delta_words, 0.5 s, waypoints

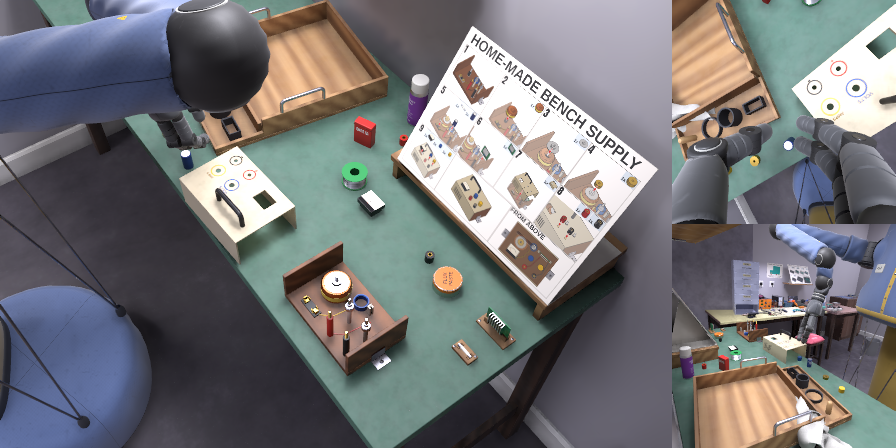R -278 1023 996, 27 93 24, -3 26 -96, 29, tips 0 -27 177, 15 25 178, -15 25 178. Base. Camera 1159, 0 80 59, 100 0 0

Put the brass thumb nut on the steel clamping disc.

R left 84 down 27 away 94 tipnear 13 ccw 13 tipleft 11 open 1t500499500i500501500m500500501 B500500500
